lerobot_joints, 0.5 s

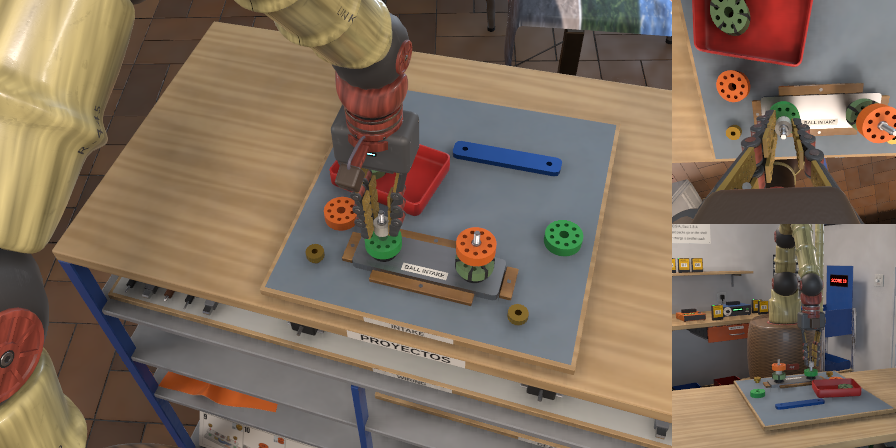R joints 2 13 36 94 0 37 -8, 563 -13 99, 0 0 -100, 11 -99 0, 20. Torso joints 259. Camera 9 -295 868, 53 34 -78, 44 -90 -9
{"j1.pos": 1.5, "j2.pos": 12.9, "j3.pos": 36.1, "j4.pos": 94.0, "j5.pos": 0.1, "j6.pos": 36.7, "j7.pos": -8.0, "grip.pos": 15, "t1.pos": 259.0}

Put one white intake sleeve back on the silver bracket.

{"j1.pos": 1.5, "j2.pos": 13.9, "j3.pos": 36.8, "j4.pos": 93.8, "j5.pos": 0.0, "j6.pos": 35.2, "j7.pos": -7.9, "grip.pos": 28, "t1.pos": 259.1}
